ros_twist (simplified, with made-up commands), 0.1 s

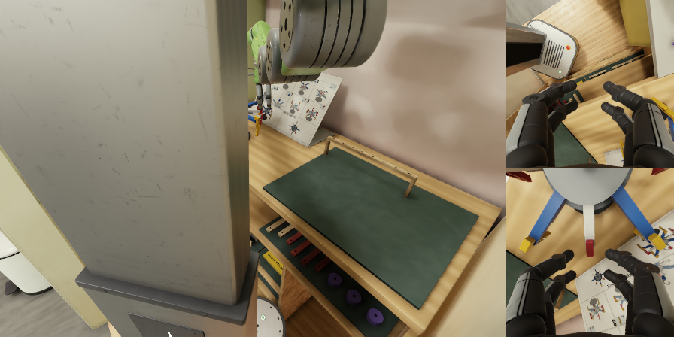R 662 -23 163, -3 -11 -99, 99 14 -4, 45, tips 18 -31 147, 18 31 146, -18 30 147, -18 -30 147. L 338 171 157, 2 -5 -100, 91 41 0, 39, tips 18 27 147, 18 -27 146, -18 -27 147, -18 27 146. Base. Camera -315 -180 558, 79 17 -60, 21 -98 0

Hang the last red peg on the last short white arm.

right_twist: {linear: {x: 0.008, y: -0.035, z: 0.122}, angular: {x: 0.10, y: -0.03, z: 0.00}}
right_gripper: {position: 0.045}
right_thumb: {thumb_x: 0.000, thumb_y: 0.000, thumb_z: 0.000}
right_index: {index_x: 0.000, index_y: 0.000, index_z: 0.000}
right_middle: {middle_x: 0.000, middle_y: 0.000, middle_z: 0.000}
right_ring: {ring_x: 0.000, ring_y: 0.000, ring_z: 0.000}
left_twist: {linear: {x: 0.000, y: 0.000, z: 0.000}, angular: {x: 0.00, y: 0.00, z: 0.00}}
left_gripper: {position: 0.039}
left_thumb: {thumb_x: 0.000, thumb_y: 0.000, thumb_z: 0.000}
left_index: {index_x: 0.000, index_y: 0.000, index_z: 0.000}
left_middle: {middle_x: 0.000, middle_y: 0.000, middle_z: 0.000}
left_ring: {ring_x: 0.000, ring_y: 0.000, ring_z: 0.000}
cmd_vel: {linear: {x: 0.000, y: 0.000}, angular: {z: 0.00}}
